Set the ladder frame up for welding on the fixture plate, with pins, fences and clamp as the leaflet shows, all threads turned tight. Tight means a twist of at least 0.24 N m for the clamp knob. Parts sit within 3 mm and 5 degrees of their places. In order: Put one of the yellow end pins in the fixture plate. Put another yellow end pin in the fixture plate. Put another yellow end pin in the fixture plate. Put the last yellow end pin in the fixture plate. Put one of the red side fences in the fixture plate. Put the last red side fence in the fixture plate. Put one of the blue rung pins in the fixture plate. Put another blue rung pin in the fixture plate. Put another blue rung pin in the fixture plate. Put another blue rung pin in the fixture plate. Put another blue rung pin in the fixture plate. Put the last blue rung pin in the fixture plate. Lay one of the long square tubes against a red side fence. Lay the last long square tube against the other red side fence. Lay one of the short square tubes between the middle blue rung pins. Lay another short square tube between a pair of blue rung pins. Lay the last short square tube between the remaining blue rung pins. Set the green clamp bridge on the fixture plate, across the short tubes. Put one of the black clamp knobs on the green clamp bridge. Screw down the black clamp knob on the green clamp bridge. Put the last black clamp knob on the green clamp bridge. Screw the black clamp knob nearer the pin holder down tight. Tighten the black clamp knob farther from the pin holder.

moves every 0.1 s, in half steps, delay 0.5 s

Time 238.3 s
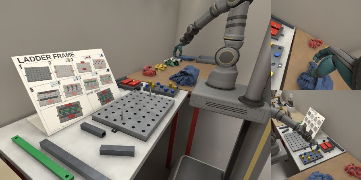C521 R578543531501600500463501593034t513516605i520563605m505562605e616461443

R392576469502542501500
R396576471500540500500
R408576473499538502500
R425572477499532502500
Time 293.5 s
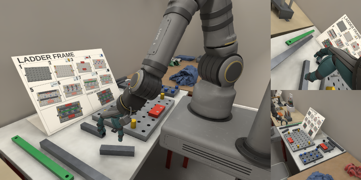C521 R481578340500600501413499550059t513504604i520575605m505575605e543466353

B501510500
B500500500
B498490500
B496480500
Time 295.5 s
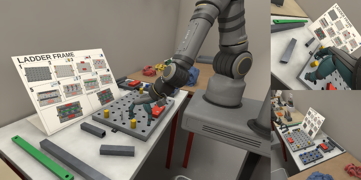C521 R510578369500600501413499550059t513504604i520575605m505575605e571466382

B492459500
B493467500
B495476500
B498485500
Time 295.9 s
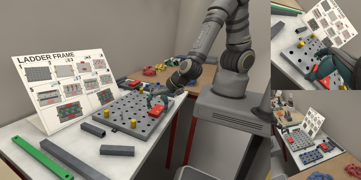C521 R528578391500600501413499550059t513504604i520575605m505575605e589466403

hold
hold
hold
hold
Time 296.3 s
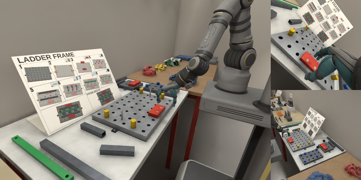C521 R540578404500600501413499550059t513504604i520575605m505575605e601466416

hold
R493500512
R483500528
R466502553
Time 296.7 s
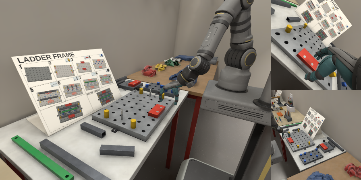C521 R542578407500600501413499550059t513504604i520575605m505575605e603466420

R450502578
R436504600
R428504614
R426504622
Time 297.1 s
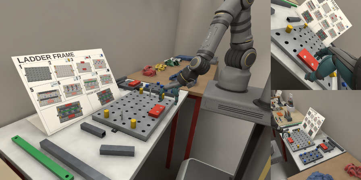C521 R542578407500600501413499550059t513504604i520575605m505575605e603466420

R425504624
R428504627
R432504628
R438502630
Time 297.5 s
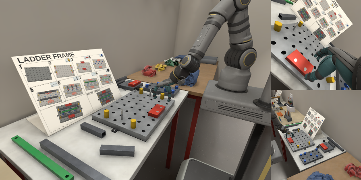C521 R534579418500600501413500550059t513504604i520575605m505575605e600467422

R443502633
R449502635
R454502639
R459502641
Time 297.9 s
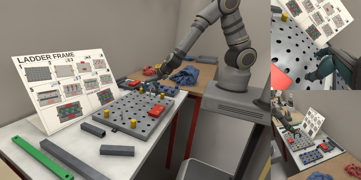C521 R521580439500600501413500550059t513504604i520575605m505575605e593471428

R466502641
R471502643
R476502642
R480502644
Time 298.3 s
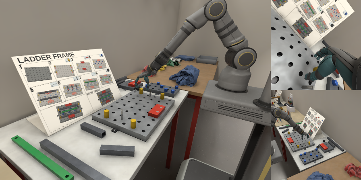C521 R511581462500600501413500550059t513504604i520575605m505575605e586476436

R483504641
R486510633
R488520615
R492528580
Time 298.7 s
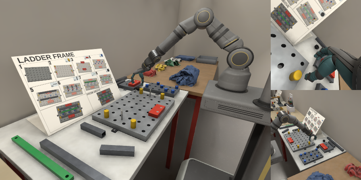C521 R505582485500600501413500550059t513504604i520575605m505575605e586484457

R495532543500500500500
R496522516
hold
R500502500
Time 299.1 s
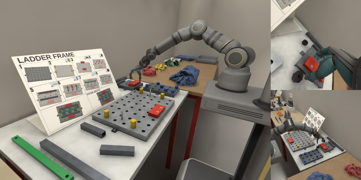C521 R501583510500600500414500550059t513504604i520575605m505575605e590498475

hold
hold
hold
hold
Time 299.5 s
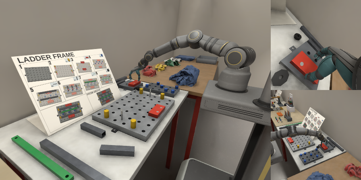C521 R500587520500600500414500550059t513504604i520575605m505575605e589509480

hold
R501498498
hold
hold
hold
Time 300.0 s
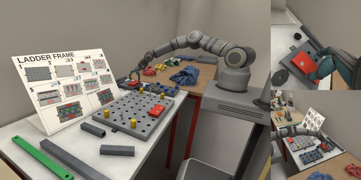C521 R500588520500600500414500550059t513504604i520575605m505575605e589509479

R500514500
R498528499499498502500
R498538499
R500538500
R502526501
R502514501
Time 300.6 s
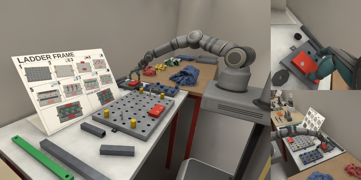C521 R500588520500600500414500550059t513504604i520575605m505575605e589509479

hold
Rt500503500i500497500m500497500
Rt500505500i500494500m500495500
Rt500505500
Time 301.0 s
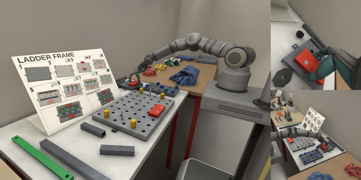C521 R500594520500600500413500549059t513504604i520575605m505575605e588513480

Rt500505500i500494500m500495500
Rt500504500i500495500m500495500
Rt499500500i499500500m500495500
Rt500505500i499498500m500498499
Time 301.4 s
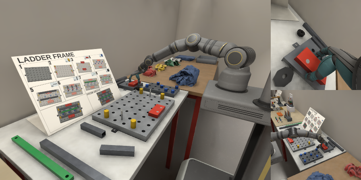C521 R500595520499600500413500549056t513505604i520574605m505574605e588514480

Rt501517498i499492499m500493498
Rt502528494i499486498m500488496
Rt502531493i499485498m500486496
R500496500t502531492i499483497m500484496
R500484500
R500466500
R500440500500500500500
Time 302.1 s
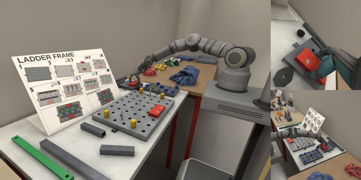C521 R500595520500600500413500549044t513511604i520568605m505568605e588514480

R502424501
R502424501
R500438500e512476502
R500460500
hold
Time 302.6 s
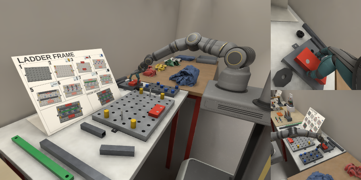C521 R500592520499600500413500549044t512511605i520567605m506568605e588512480

hold
hold
hold
B505506500
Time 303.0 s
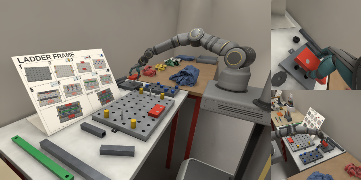C521 R500581520500600500413500549044t512511605i520567605m506568605e591506479

B514517500
Rt504531492 B523530500
R493500495 B531540500
B536546501
B537548501
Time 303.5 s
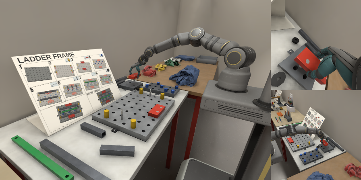C521 R500580520500600500413500549044t512511605i520567605m506568605e591506480

B535546500
B531540500
B524530500
B514518500
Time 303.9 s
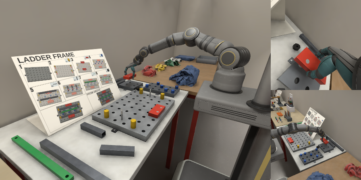C521 R488580515500600500413500549044t513511605i520567605m506567605e579506475

hold
hold
hold
hold
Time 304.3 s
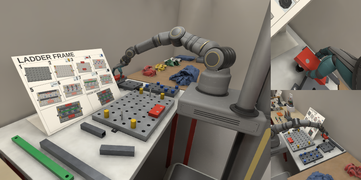C521 R465580506500600500413500549044t514511605i520567605m506567605e558505466

hold
hold
hold
R505486498500496500500
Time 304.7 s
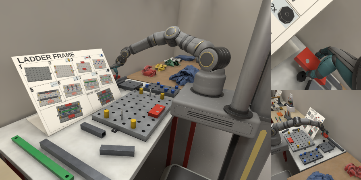C521 R461580504500600500413500549044t514511605i520567605m506567605e552505464

R508476496500492500500
R514470492500484500500
R519476490500478500500
R523484485500468500500t501531491m499485496
R527490484500460500500
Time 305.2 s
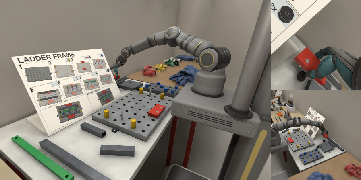C521 R461580504500600500413500549044t514511605i520567605m506567605e552505464

R533494480500456500500
R537496480500454500500
R541498476498452499500
R541500476498452499500
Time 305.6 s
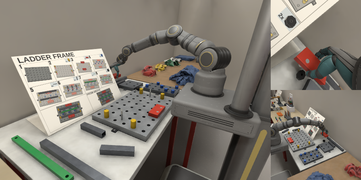C521 R462576503500600500409500542044t514511605i520567605m506567605e556503465

R541500475498452499500
R541502475500452500500
R541500475499452502500
R541502475498452499500
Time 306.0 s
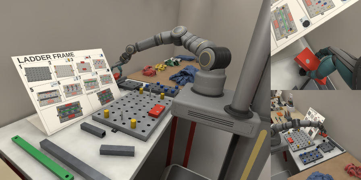C521 R468576499500600500402500519044t513511604i520567605m505567605e563505470

R539502474498452499500
R539502474498452499500e524532511
R536502473500452500500
R534500472500452500500
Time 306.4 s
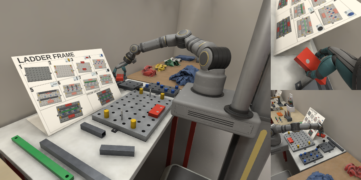C521 R474576495500600500400500490044t513511604i520567605m505567605e571509474

R530500470500452500500
R526502469498452499500
R524502468499452497500
R521502467501452498500
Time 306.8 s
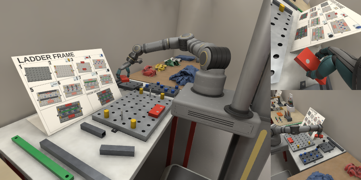C521 R481577491500600500407500462044t513511604i520567605m505567605e576514476

R519500466500452500500
R517500466500452500500
R513502464498454499500
R510502465500454500500
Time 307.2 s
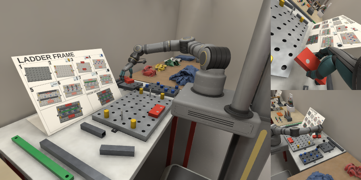C521 R487577486499600500422499437044t513511604i520567605m505567605e578517477

R507502464500452500500
R505500463501452498500
R501500462501452498500e464510489
R500500460501454498500e464510489
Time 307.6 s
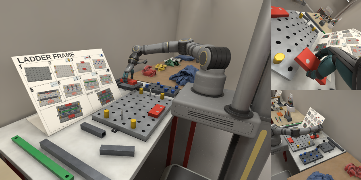C521 R490578480500600500443500418044t513511604i520567605m505567605e575519477

R496500458500452500500
R494500457500452500500
R490502458500452500500
R488502457500452500500
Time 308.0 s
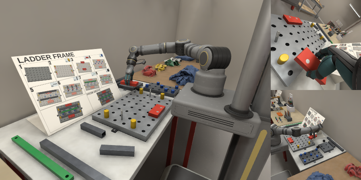C521 R492579474500600500469500405044t513511604i520567605m505567605e571520476

R486500457500452500500
R484500456500452500500
R484500456500454500500
R482502455500454500500
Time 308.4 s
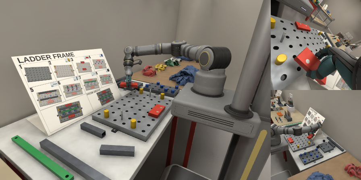C521 R491579467500600500497500400044t513511604i520567605m505567605e564522474

R484502456500454500500
R484502456500452500500
R484500456500452500500
R484500456502452501500
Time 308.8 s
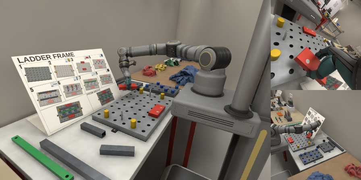C521 R489580460500600500526500403044t513511604i520567605m505567605e555523469

R485502460502452501500
R487506465500454500500e460512458
R489514471500456500500
R491520473500462500500
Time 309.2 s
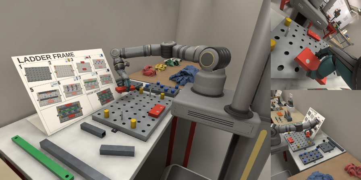C521 R486581452500600500552500414044t513511604i520567605m505567605e546523463

R494522481502470501500
R497518490500480500500
R499510496t503531492
R502504501500496500500
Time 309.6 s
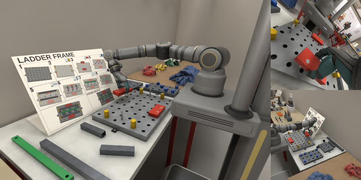C521 R483582445500600500574500433044t513511604i520567605m505567605e539524456

hold
hold
hold
R500500500
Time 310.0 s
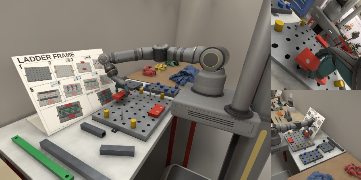C521 R482586441500600500586500448044t513511604i520567605m505567605e535527450

R499506502498500499500
R499514502
R500520500
R500518500
R502512501
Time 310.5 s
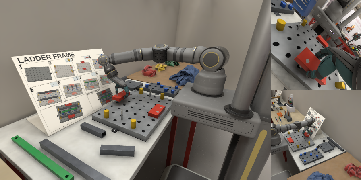C521 R482587441500600500587500450044t513511604i520567605m505567605e534527450

hold
hold
R500498500
hold
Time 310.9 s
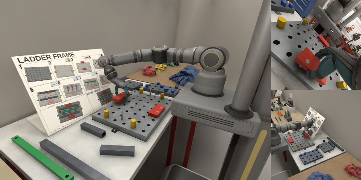C521 R482590441501600499587499450044t513511604i520567605m505567605e534529449

hold
R501506503
R501512503
R500516500
R500514500t502524495i499488498m499489497
